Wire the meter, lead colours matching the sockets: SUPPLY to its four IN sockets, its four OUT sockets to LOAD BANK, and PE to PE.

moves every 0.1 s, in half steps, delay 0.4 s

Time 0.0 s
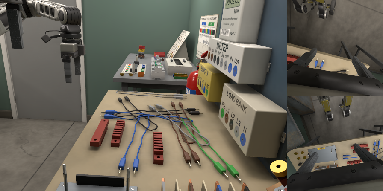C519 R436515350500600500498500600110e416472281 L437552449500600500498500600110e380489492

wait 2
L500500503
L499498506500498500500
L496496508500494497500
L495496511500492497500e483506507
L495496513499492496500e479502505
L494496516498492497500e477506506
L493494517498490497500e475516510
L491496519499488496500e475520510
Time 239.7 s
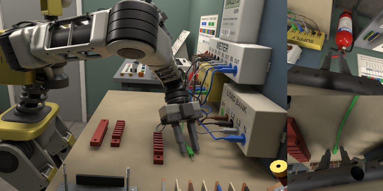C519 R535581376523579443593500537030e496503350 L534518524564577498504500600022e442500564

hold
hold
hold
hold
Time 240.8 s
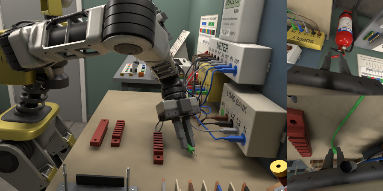C519 R532576376527579445590500543012e493500347 L534518524564577498504500600022e442500564

R516456518500446500500
R524472527500448500500
R533484533500450500500
R539494541500450500500
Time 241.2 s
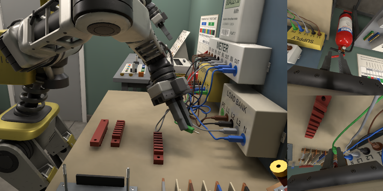C519 R531561377545579458569500573012e483492337 L534518524564577498504500600022e442500564

R538500547500452500500
R533504553500464500500e517498517
R527506559500476500500e530490535
R521508564500486500500
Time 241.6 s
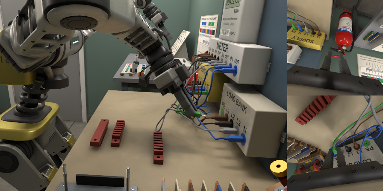C519 R536554382558579478535500594012e477491331 L534518524564577498504500600022e442500564

R517512562500492497500
R519522551500496497500
R524532537502496499500
R530532518
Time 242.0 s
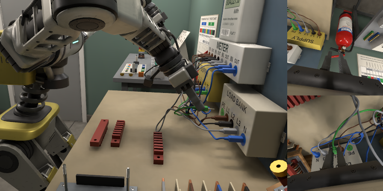C519 R543555394561579494508501600012e480491334 L534518524564577498504500600022e442500564

R531526502
R522516497
hold
hold
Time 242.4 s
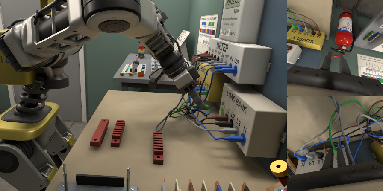C519 R548559405563578497504500600012e488492343 L534518524564577498504500600022e442500564

hold
R506502498
R512502499
R516502501e504496509
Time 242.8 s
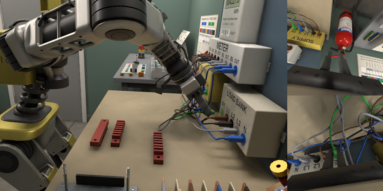C519 R552563405563578498503500600012e490495344 L534518524564577498504500600022e442500564

R517502500
R524500500
R533502499
R536502499
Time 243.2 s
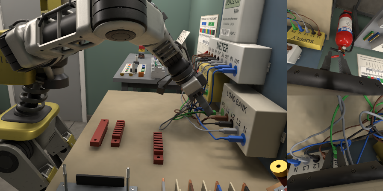C519 R554563405563578498503500600012e490495345 L534518524564577498504500600022e442500564

R540502498
R533502499499500498500
hold
R533502499
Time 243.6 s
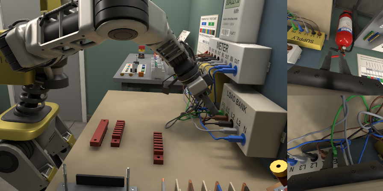C519 R558563405562578498503500600012e491495346 L534518524564576498504500600022e442500564

hold
hold
R516502498
R502502499
R498502501
